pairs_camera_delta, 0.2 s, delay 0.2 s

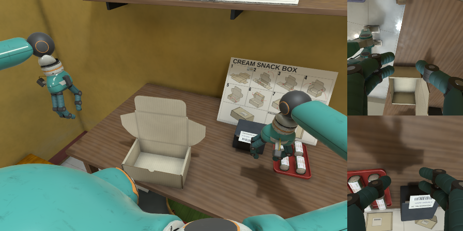R 301 128 733, 0 66 75, -95 -23 21, 42, tips 0 -30 146, 12 29 147, -12 29 147. L -350 -16 793, 17 82 54, 27 -57 77, 32, tips 0 25 145, 12 -24 146, -12 -24 146. Base. Camera 676, -4 -80 -59

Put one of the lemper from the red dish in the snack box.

R: position x=+0 y=+0 z=+0 grip=-1 index index_x=+0 index_y=+0 index_z=+0 middle middle_x=+0 middle_y=+0 middle_z=+0 | L: position x=+0 y=+0 z=+0 rotation rx=+0.0 ry=+0.0 rz=+0.1 grip=+1 thumb thumb_x=+0 thumb_y=+0 thumb_z=+0 index index_x=+0 index_y=+0 index_z=+0 middle middle_x=+0 middle_y=+0 middle_z=+0 | base forward=+14 left=-59 turn_left=+5.7
